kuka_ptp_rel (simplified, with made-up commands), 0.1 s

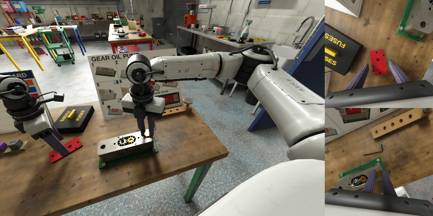R joints 96 35 -92 105 -84 90 112, 435 -128 76, 0 0 -100, -66 -75 0, 23. L joints 109 22 -126 70 -62 71 144, 568 185 41, 0 0 -100, -96 -29 0, 76. Torso joints 330. Base. Camera 145 -40 458, 67 -36 -65, -47 -88 0

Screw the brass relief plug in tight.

R: PTP_REL {A1 0.04, A2 0.00, A3 0.00, A4 0.07, A5 0.01, A6 0.01, A7 0.08}
R: GRIP(37.0)
L: PTP_REL {A1 0.06, A2 0.07, A3 -0.01, A4 0.13, A5 -0.02, A6 -0.03, A7 0.05}
